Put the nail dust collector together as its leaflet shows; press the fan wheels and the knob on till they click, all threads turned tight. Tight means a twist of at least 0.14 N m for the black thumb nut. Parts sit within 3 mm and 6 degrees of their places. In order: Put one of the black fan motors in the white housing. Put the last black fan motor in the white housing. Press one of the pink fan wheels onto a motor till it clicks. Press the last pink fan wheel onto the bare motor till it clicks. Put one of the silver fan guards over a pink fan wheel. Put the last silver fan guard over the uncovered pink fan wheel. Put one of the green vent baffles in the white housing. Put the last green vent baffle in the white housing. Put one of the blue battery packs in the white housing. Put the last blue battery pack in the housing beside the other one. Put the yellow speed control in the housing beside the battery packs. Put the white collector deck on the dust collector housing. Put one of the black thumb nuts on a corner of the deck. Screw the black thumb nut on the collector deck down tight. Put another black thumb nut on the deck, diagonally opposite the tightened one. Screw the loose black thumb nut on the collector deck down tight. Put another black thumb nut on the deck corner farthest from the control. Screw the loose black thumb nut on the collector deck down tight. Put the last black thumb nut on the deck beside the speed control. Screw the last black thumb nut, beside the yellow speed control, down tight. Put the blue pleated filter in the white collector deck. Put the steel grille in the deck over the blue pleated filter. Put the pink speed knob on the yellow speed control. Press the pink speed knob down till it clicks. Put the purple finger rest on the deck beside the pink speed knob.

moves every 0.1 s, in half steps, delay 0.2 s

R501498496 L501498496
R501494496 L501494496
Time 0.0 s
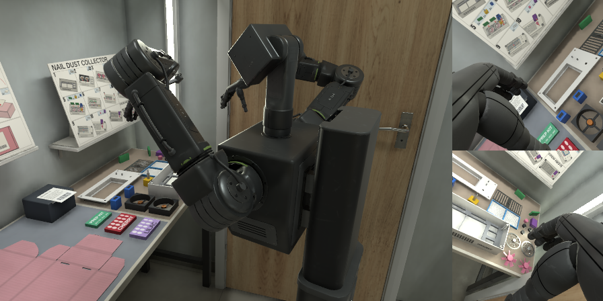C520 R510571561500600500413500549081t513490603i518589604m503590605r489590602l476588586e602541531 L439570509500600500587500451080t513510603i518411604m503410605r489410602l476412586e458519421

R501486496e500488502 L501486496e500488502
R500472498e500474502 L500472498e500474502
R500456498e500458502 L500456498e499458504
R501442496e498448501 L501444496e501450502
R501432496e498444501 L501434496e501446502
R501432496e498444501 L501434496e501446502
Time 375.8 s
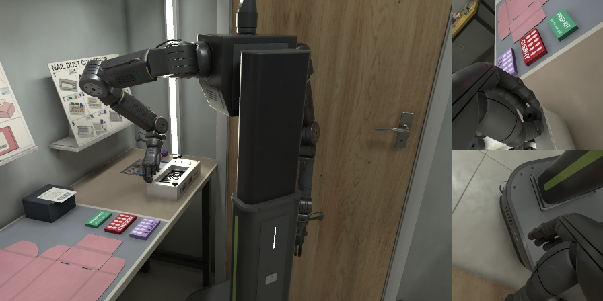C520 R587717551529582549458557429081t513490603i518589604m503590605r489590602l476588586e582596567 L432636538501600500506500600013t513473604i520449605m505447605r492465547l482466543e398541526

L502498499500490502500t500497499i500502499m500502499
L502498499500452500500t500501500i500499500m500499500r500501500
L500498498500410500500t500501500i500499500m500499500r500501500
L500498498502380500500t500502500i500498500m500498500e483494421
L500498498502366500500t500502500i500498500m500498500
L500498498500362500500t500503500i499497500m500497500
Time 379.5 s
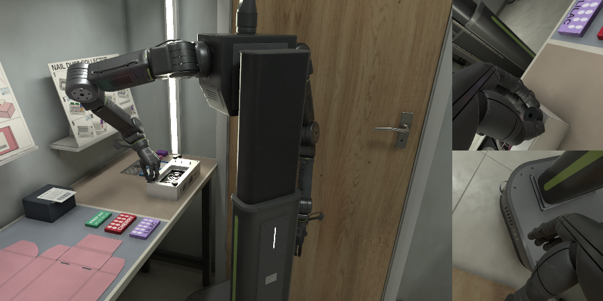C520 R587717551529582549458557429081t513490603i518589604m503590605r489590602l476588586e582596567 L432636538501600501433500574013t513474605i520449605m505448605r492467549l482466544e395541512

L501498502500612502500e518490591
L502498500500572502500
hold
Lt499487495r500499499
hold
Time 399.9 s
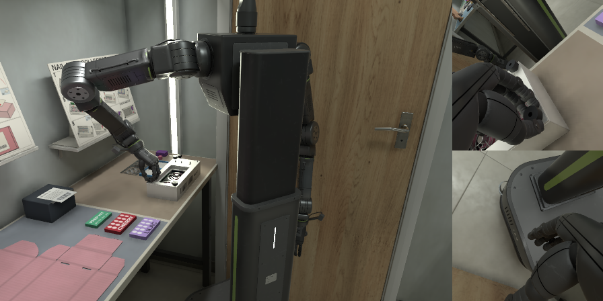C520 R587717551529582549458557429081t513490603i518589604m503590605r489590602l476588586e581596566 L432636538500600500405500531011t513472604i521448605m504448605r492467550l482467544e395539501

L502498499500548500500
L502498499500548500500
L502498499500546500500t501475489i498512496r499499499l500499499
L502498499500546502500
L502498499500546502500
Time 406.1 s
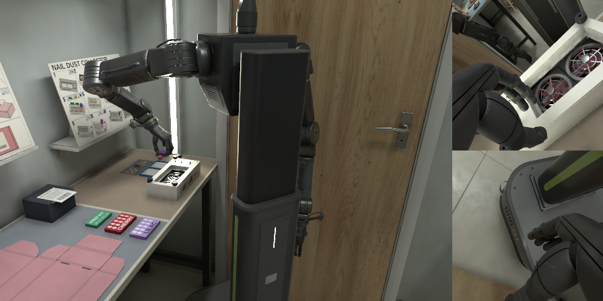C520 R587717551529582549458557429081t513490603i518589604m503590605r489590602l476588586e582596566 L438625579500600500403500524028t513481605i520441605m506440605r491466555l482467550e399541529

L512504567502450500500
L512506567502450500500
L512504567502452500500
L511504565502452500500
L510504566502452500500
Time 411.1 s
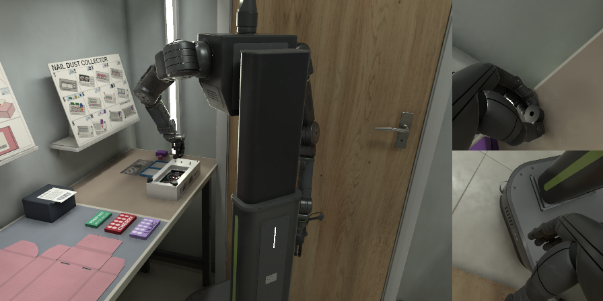C520 R588717551529582549458557429081t513490603i518589604m503590605r489590602l476588586e582596567 L446651637500600500473500404015t513475605i520446605m506448606r491466555l482467550e431555563

Ll501500498
Lt501493498r500500498
Lr500500498l501500498
Li500505499r500500498
Lr500500498l500500498
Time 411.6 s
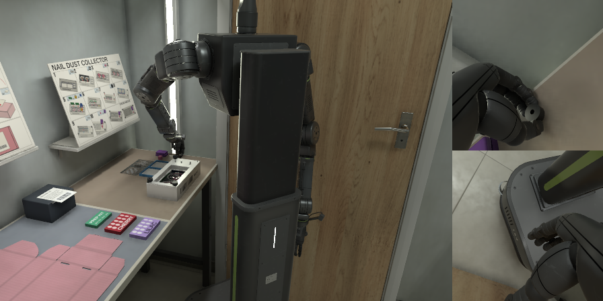C520 R588717551529582549458557429081t513490603i518589604m503590605r489590602l476588586e582596567 L446651637500600500473500404013t513472604i520445605m505448604r492466553l482467548e431555563

Lr500500498l500500498
Lr500500498
Lr500500498l500499498
Lt500493498i499505498r500499498
hold
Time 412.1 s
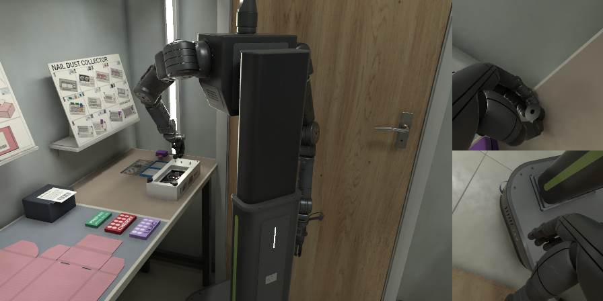C520 R588717551529582549458557429081t513490603i518589604m503590605r489590602l476588586e582596567 L446651637500600500473500404013t513472604i521445605m505448604r492466550l482467545e431555563

L502498499m500502499r500499498l500499499e495514488
Lt501493498i499505499l500499499e491524479
Le488534472
Li499506499m500503500r500499499e490538467
Lt502492498e492544465
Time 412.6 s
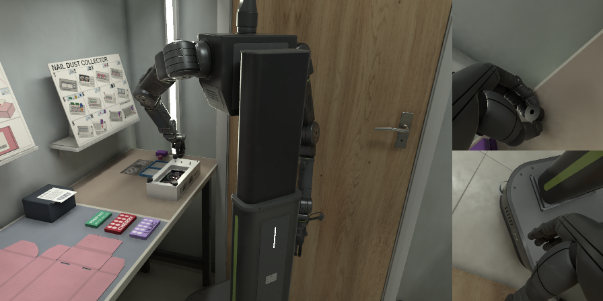C520 R588717551529582549458557429081t513490603i518589604m503590605r489590602l476588586e582596567 L446651637500600500472500404013t512472604i520445605m505448604r492465547l482465543e430558561

Le499548463
Lt502491498i499506498m500503499e505550464
Le511550464
Le517550467
Le524550469
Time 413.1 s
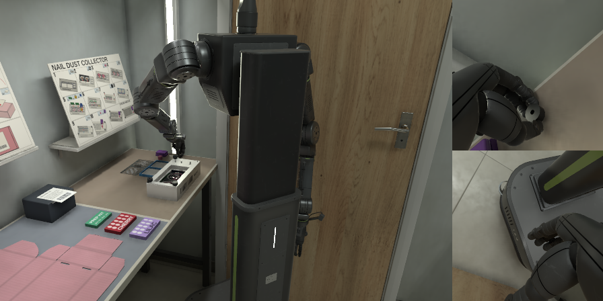C520 R588717551529582549458557429081t513490603i518589604m503590605r489590602l476588586e582596567 L446651637500600500472500404012t512472604i520446605m505449605r492464547l482465543e430567554

Le530548472
Le537546474
L499498498e541544477
L502484490500496500500e522536470
L506466483500492498500e501532457
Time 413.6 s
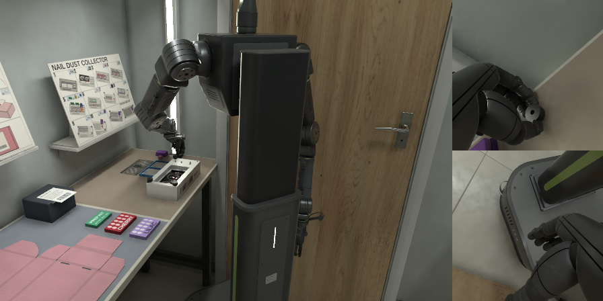C520 R588717551529582549458557429081t513490603i518589604m503590605r489590602l476588586e582596566 L446651637500600500472500404012t512472604i520446605m505449605r492464547l482465543e436577548

L518448459502484499500e483536430
L534442432503478497500
L546444406503470497500
L556452390503466495500
L561458381503464495500
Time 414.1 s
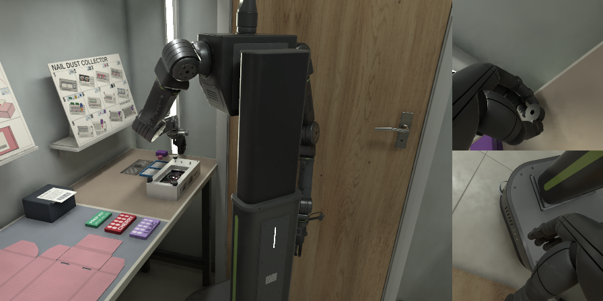C520 R588717551529582549458557429081t513490603i518589604m503590605r489590602l476588586e582596567 L451642628501600501483501401012t512472604i520446605m505449605r492464547l482465543e434585532

L563462380503464495500
L563464380503466495500
L562466384503466495500
L556470392503470495500
L551474405501474494500
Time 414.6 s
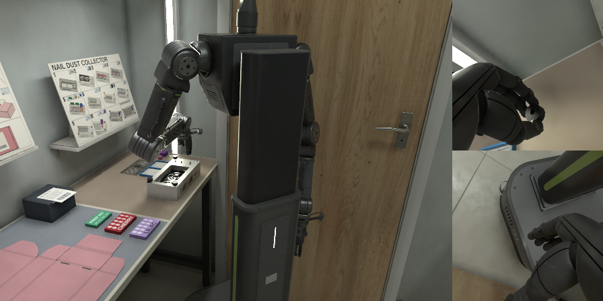C520 R588717551529582549458557429081t513490603i518589604m503590605r489590602l476588586e582596567 L463634604504600504509504400012t512472604i520446605m505449605r492464547l482465543e439593507

L542478424501478494500
L533484442501484496500i498507498
L523490465500490498500
L513496481
hold
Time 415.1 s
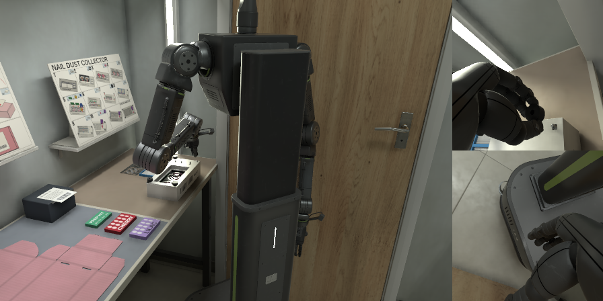C520 R588717551529582549458557429081t513490603i518589604m503590605r489590602l476588586e582596567 L471630589506600507524505403012t512472604i520446605m505449605r492464547l482465543e447595493

hold
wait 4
L502500500
hold
hold
hold
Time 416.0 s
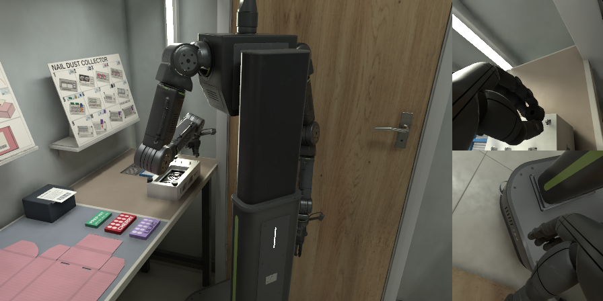C520 R588717551529582549458557429081t513490603i518589604m503590605r489590602l476588586e582596567 L472630588506600507525505403012t512472604i519446605m505449605r492464547l482465543e448595492

hold
L500502498497500503500
L502506499494500509500
L502508499493500511500
L502510499t500492497
L502512499
L500512498
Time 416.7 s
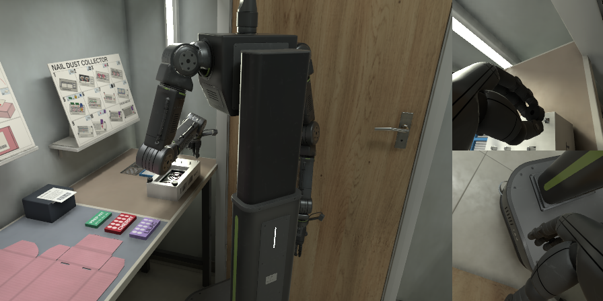C520 R588717551529582549458557429081t513490603i518589604m503590605r489590602l476588586e582596567 L472631588501600504524503403012t512472604i519446605m505449605r492464547l482465543e449596494

L500512500
L500512500
L500512500
L499512498
L499508498
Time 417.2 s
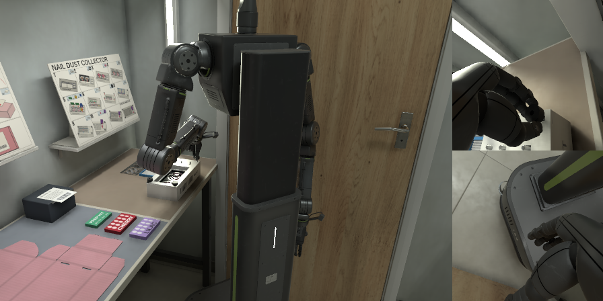C520 R588717551529582549458557429081t513490603i518589604m503590605r489590602l476588586e582596567 L472634588501600503524503403012t511473604i519446605m505449605r492464547l482465543e450596494

hold
hold
L500496498t502492498m501503499
L500488498
L500482498
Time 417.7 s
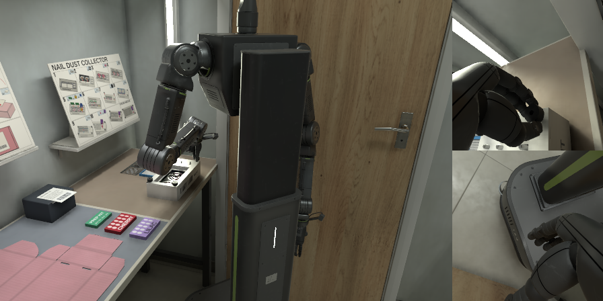C520 R588717551529582549458557429081t513490603i518589604m503590605r489590602l476588586e582596567 L472635588501600503524503403012t511473604i519446605m505449605r492464547l482465543e450596494

L498480500
L498478500
L498478500
hold
hold
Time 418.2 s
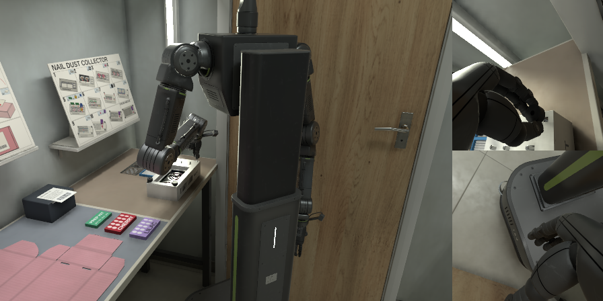C520 R588717551529582549458557429081t513490603i518589604m503590605r489590602l476588586e582596567 L472631588501600503524503403013t512473604i519446605m506449605r492464547l482465543e449596494

hold
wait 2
L502502500496500499500
L502506500494500500500
L502508500
L500510500
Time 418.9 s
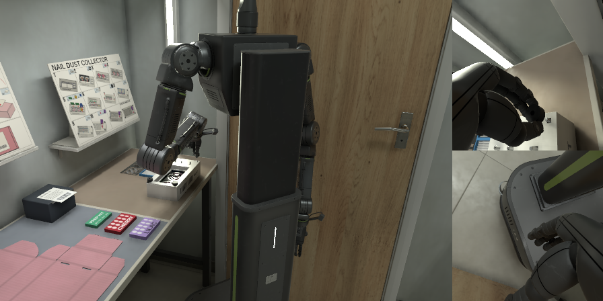C520 R588717551529582549458557429081t513490603i518589604m503590605r489590602l476588586e582596567 L472630588501600502524502403013t512473604i519446605m506449605r492464547l482465543e449596495

L500512500
L499512498
L500514498
L499512498
L500512498
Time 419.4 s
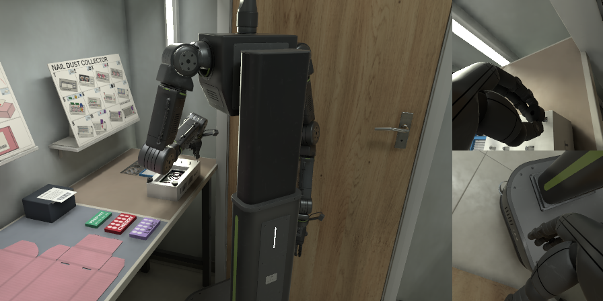C520 R588717551529582549458557429081t513490603i518589604m503590605r489590602l476588586e582596567 L472632588500600501524500403013t512473604i519446605m506449605r492464547l482465543e450596495

L500512500
hold
hold
hold
L499502498500502500500t502489497
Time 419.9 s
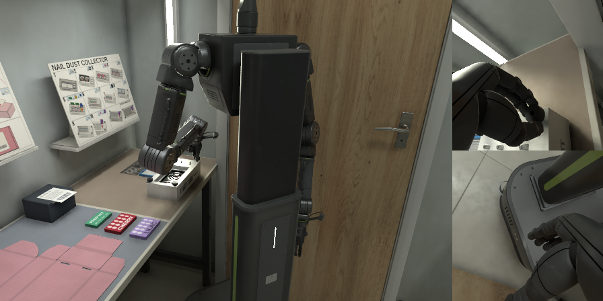C520 R588717551529582549458557429081t513490603i518589604m503590605r489590602l476588586e582596567 L472635588500600501524500403013t512473604i519447605m506449605r492464547l482465543e450596495

L499502498498510500500t502488497i499507498
L500502498498546501500e433480512
L500502500500586502500
L498502500500618500500i499508498
L495502497499630498500m499503499
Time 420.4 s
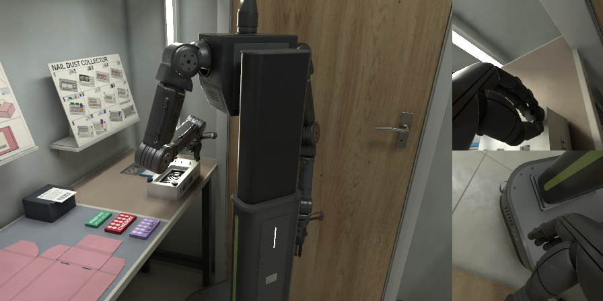C520 R588717551529582549458557429081t513490603i518589604m503590605r489590602l476588586e582596567 L473635588499600500503500400012t513473604i519446605m506450605r492464547l482465543e442594497

L493502496499632498500
L492500498499632498500
L492500498499632498500e434434597
L494500500499634498500e466452601
L496500501499634498500
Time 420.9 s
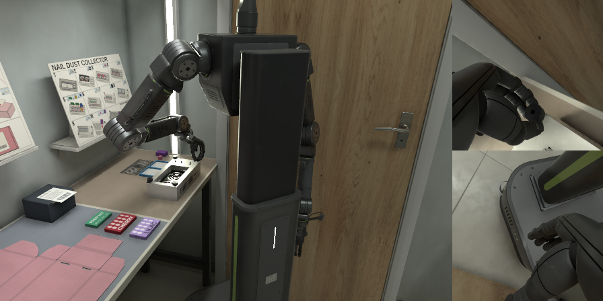C520 R588717551529582549458557429081t513490603i518589604m503590605r489590602l476588586e582596567 L472635588498600500421499438012t513472604i519446605m505450604r492464547l482465543e417579512

L498500501499636496500
L500500502499636496500e513458627
L500500500499636498500e516434642
L500500502498636500500e524414650
L498500501498628500500e538412644
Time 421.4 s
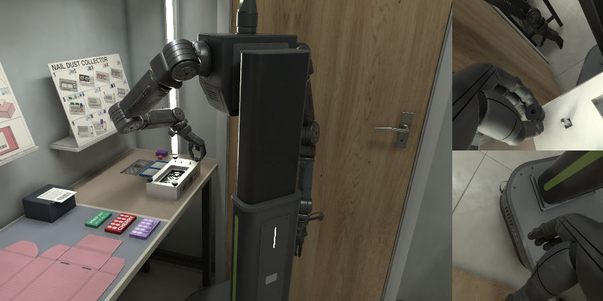C520 R587717551529582549458557429081t513490603i518589604m503590605r489590602l476588586e582596567 L472635588500600501404500529012t513473604i519446605m505450604r492464547l482465543e417571535

L496498501498592501500t499488496m500501499
hold
L496500499500520502500
hold
Lt502490497i499509497m500503499
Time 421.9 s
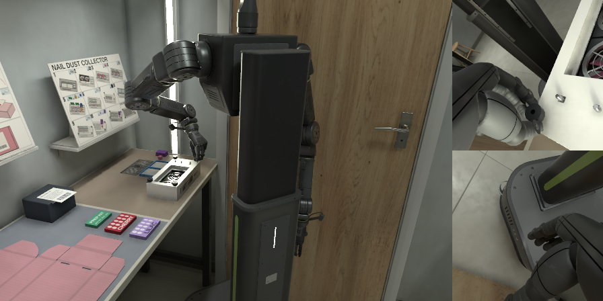C520 R588717551529582549458557429081t513490603i518589604m503590605r489590602l476588586e582596567 L472635588500600500437500578012t511472604i519446605m505449604r492464547l482465543e422559554

L500500498
Lt501495499i500504499m500502500e501492504
L500500498500496500500t500499500i500499500m500499500
L500500498500472500500t500501500e485490492
L499502498500432500500t500501500i499498500m500498500
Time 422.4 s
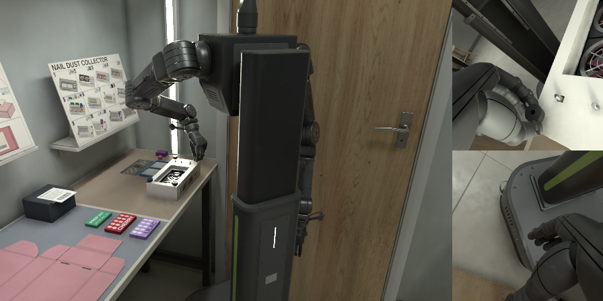C520 R588717551529582549458557429081t513490603i518589604m503590605r489590602l476588586e582596567 L472635588500600500438500578013t511473604i520446605m505449605r492464547l482465543e423558554

L499500496500398500500t500502500i499498500m500498500
L499500496500376498500t500503500i500497500m500497500e435502416
L499498496500368498500i500497500
L499498496502364499500t501503500i500499500m500497500r500501503l500500501
L500498498502366499500i500501500m500498501l501502503
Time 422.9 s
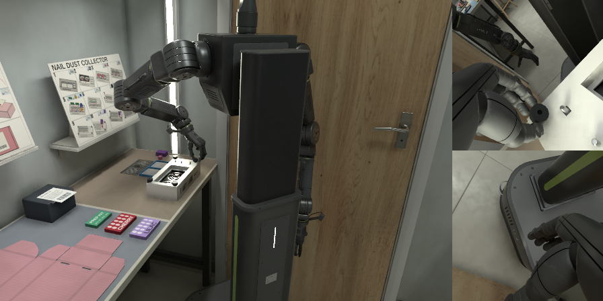C520 R588717551529582549458557429081t513490603i518589604m503590605r489590602l476588586e582596566 L471635588498600499403499523020t511476604i519442605m505445604r492464547l482465543e413558543

L503496497503368497500t501502500r500502506l500502504
L507496496503370495500m500499501l500501502e487542406
L509494496503370495500i501500500r500501504l500500501
L506496500505368497500l500500501
L500496502504364499500r500500502
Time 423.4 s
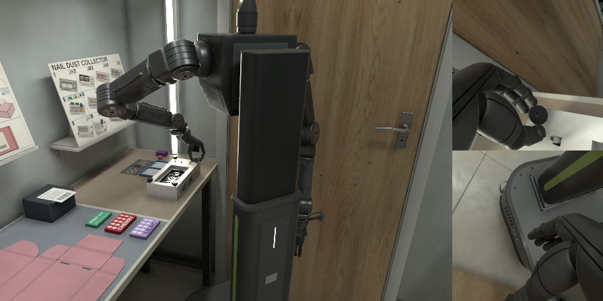C520 R587717551529582549458557429081t513490603i518589604m503590605r489590602l476588586e582596567 L472636587499600498424498435023t512479604i519443605m505443605r492466553l482467547e407563524

L497496503506362501500l500500501
L495496503503360503500l500500501
L496496501503380503500l500500501e595582466
L496498499503420503500l501500502
L498498500
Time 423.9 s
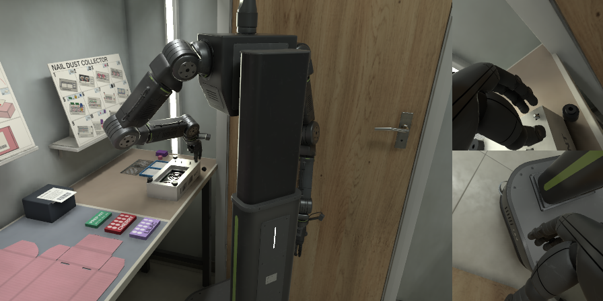C520 R588717551529582549458557429081t513490603i518589604m503590605r489590602l476588586e582596567 L472635588501600498508498400023t512479604i520443605m505443606r492466555l482467548e423584509

hold
hold
hold
hold
hold
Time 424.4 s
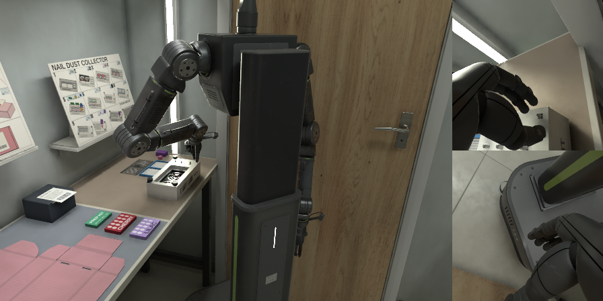C520 R588717551529582549458557429081t513490603i518589604m503590605r489590602l476588586e582596567 L472635588500600500525500403023t512479604i520443605m505443606r492466555l482467550e427587508

hold
hold
hold
hold
hold
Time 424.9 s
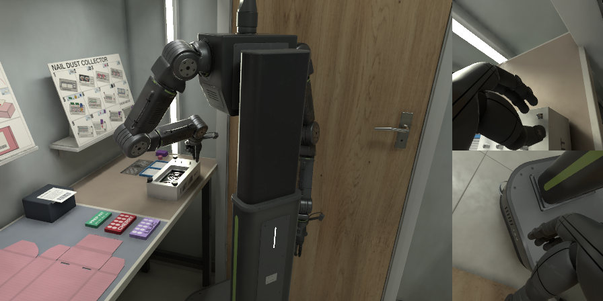C520 R588717551529582549458557429081t513490603i518589604m503590605r489590602l476588586e582596567 L472635588500600500525500403023t512479604i520443605m505443606r492466555l482467550e427587508

hold
Ri499500500m500494500r500499500
Ri498500500m500472495r500483501l501493503
Ri496500500m501453477r501456489l503469505
Ri496500500m502457463r502447464l506449489
Rm502476467r502464455l505454464
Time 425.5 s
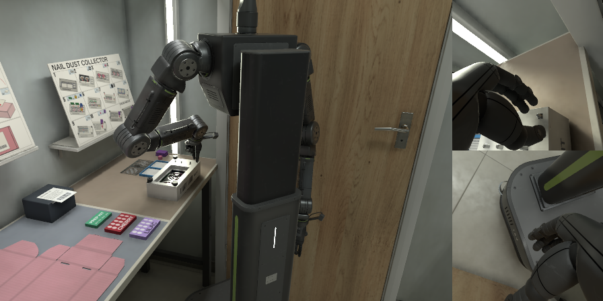C520 R588717551529582549458557429073t513490603i516589604m503561599r490570602l477577590e582596567 L472635588500600500525500403023t512479604i520443605m505443606r492466555l482467550e427587508

Rr501487468l505477460
Rm500498494l501497475
Rm500499495l500500494
R499498498t500502501i500497501r500500496l500500498 L500494498
R485494494500504506500t500508501i500492501 L500476502502502500500
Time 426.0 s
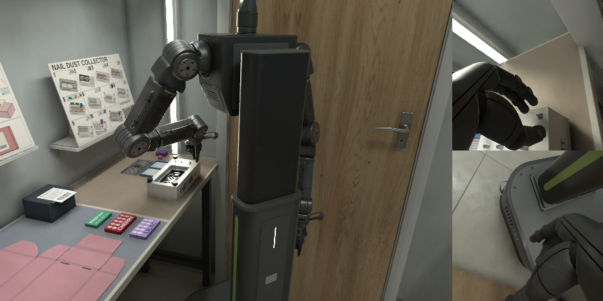C520 R588717551529582549458557429060t513489603i513588604m505537565r491533559l482533552e582596567 L472635588500600500525500403023t512479604i520443605m505443606r492466555l482467550e427587508

R471486491499508512500t500511501i500488501 L498452510504506499500
R454480486499510520500t500512501i500490500 L489426526508516500500
R444474486498512524500 L483406543515524500500e456464528
R434470483499516529500i500494499 L475394558519532499500
R426468481499518531500t500503498i500490499 L473386567521536497500
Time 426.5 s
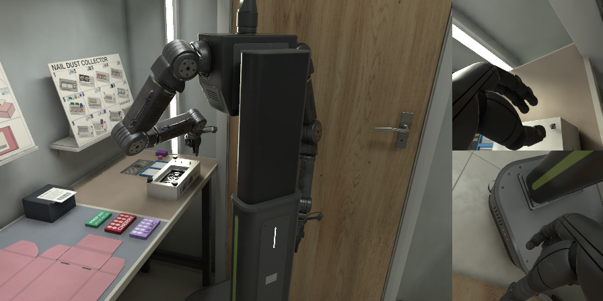C520 R581714549524585547449552431039t513503606i513574606m505536563r491534555l482533550e585595569 L470625592500600504518504402023t512479604i520443605m505443606r492466555l482467550e423584511

R422464481500518533500t500507499i500491500 L472380563521538497500
R419464480499518535500t500510500 L474372555523538498500
R415462479499520537500t500504500i500495500e517494498 L477368542523538498500
R413462476499520539500t501518497i502480495m500500498r500501498l500500498 L480362532523538500500
R413462476499520539500t500502500i499500500m501500500r500501500l500500499 L482362522523538500500e445420513
